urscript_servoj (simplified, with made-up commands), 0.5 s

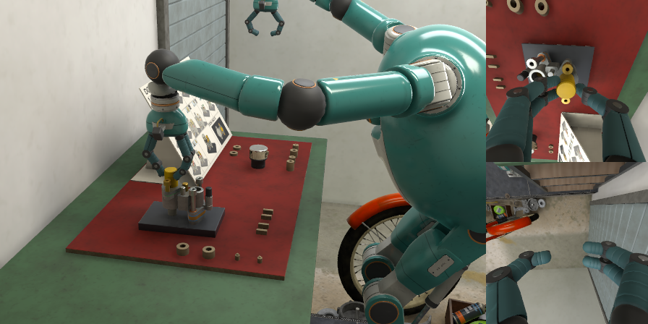R joints 111 85 -60 57 90 -112 -2, 540 -526 298, 1 0 -100, 100 1 1, 42, tips 0 -30 129, 12 29 130, -12 29 130. L joints 96 68 -56 66 -91 98 20, 610 372 139, -2 -4 -100, 100 2 -2, 21, tips 0 20 145, 12 -18 146, -12 -18 146. Torso joints 394. Base. Camera 262 1387 610, 16 -91 -39, -98 -19 2
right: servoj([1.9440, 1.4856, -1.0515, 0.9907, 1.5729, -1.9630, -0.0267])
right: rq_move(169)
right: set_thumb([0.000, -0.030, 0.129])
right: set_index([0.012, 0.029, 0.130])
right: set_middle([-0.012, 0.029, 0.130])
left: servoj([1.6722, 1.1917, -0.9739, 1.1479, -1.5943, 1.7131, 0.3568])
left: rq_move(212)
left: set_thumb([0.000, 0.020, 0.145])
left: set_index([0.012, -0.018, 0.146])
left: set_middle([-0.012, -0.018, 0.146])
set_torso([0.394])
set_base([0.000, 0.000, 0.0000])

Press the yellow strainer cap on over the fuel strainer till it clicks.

right: servoj([1.9469, 1.4806, -1.0524, 0.9850, 1.5697, -1.9643, -0.0280])
right: rq_move(170)
left: servoj([1.6530, 1.1852, -0.9774, 1.1440, -1.5989, 1.6916, 0.3526])
left: rq_move(243)
left: set_thumb([0.000, 0.010, 0.142])
left: set_index([0.012, -0.010, 0.144])
left: set_middle([-0.012, -0.011, 0.144])
